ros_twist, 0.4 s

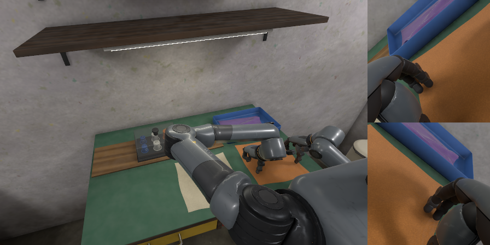R 444 -240 21, 1 1 -100, 100 0 1, 59, tips 17 7 124, 27 83 125, 6 82 124, -13 40 67. L 443 -39 22, 0 0 -100, -100 0 0, 69, tips 17 -5 123, 27 -89 125, 6 -91 124, -13 -40 67. Base. Camera -55 386 715, 78 -18 -61, -25 -97 -4

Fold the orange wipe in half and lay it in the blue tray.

right_twist: {linear: {x: 0.013, y: 0.003, z: 0.003}, angular: {x: 0.00, y: 0.00, z: 0.00}}
right_gripper: {position: 0.046}
right_thumb: {thumb_x: 0.000, thumb_y: 0.011, thumb_z: 0.000}
right_index: {index_x: 0.000, index_y: -0.003, index_z: 0.000}
right_middle: {middle_x: 0.000, middle_y: -0.002, middle_z: 0.000}
right_ring: {ring_x: 0.000, ring_y: 0.000, ring_z: 0.000}
left_twist: {linear: {x: 0.015, y: -0.003, z: 0.005}, angular: {x: 0.00, y: 0.00, z: 0.00}}
left_gripper: {position: 0.048}
left_thumb: {thumb_x: -0.001, thumb_y: -0.014, thumb_z: 0.000}
left_index: {index_x: -0.001, index_y: 0.017, index_z: 0.000}
left_middle: {middle_x: 0.000, middle_y: 0.018, middle_z: 0.000}
left_ring: {ring_x: 0.000, ring_y: 0.000, ring_z: 0.000}
cmd_vel: {linear: {x: 0.000, y: 0.000}, angular: {z: 0.000}}
